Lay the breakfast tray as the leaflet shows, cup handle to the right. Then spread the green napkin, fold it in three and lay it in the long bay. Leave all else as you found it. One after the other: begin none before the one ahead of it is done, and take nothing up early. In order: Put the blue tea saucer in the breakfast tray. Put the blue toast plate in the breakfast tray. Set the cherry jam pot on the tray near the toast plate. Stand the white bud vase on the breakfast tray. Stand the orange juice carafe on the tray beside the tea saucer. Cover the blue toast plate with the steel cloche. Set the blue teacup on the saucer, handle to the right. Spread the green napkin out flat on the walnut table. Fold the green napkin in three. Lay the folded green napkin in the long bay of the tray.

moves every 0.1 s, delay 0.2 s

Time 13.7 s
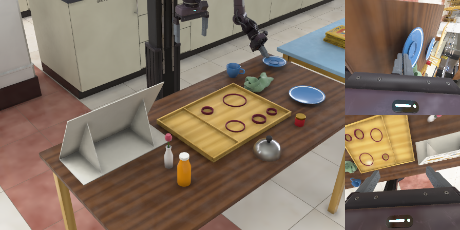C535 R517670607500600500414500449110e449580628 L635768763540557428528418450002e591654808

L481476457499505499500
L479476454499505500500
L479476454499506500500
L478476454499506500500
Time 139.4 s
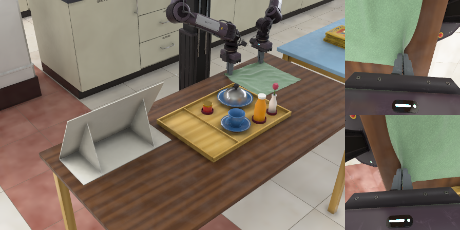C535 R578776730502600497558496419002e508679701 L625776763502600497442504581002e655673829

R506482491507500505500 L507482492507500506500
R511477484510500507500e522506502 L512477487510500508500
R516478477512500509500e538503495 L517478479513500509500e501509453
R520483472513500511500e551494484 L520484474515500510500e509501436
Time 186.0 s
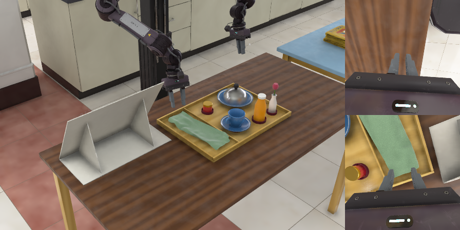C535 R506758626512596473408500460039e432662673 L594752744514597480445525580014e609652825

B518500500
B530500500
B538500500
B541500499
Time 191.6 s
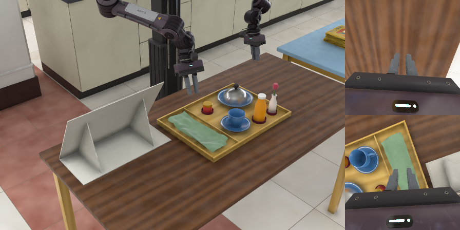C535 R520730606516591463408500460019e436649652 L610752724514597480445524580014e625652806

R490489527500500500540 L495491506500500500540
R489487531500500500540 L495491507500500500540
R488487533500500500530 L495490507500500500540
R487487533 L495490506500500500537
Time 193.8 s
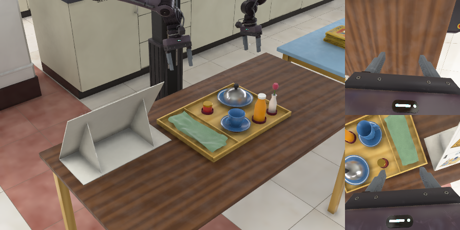C535 R510718638516591463408500460079e425633654 L605742730514597480445524580080e626645810

hold
hold
hold
hold
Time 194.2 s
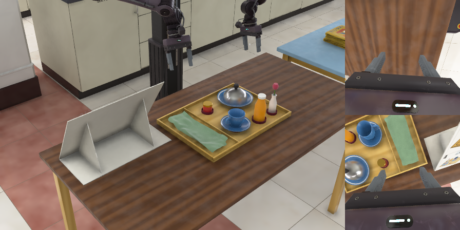C535 R510718638516591463408500460079e425633654 L605742730514597480445524580080e626645810

hold
hold
hold
hold
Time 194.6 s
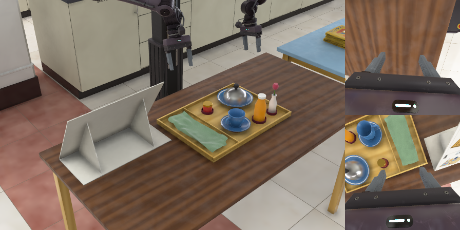C535 R510718638516591463408500460079e425633654 L605742730514597480445524580080e626645810

done
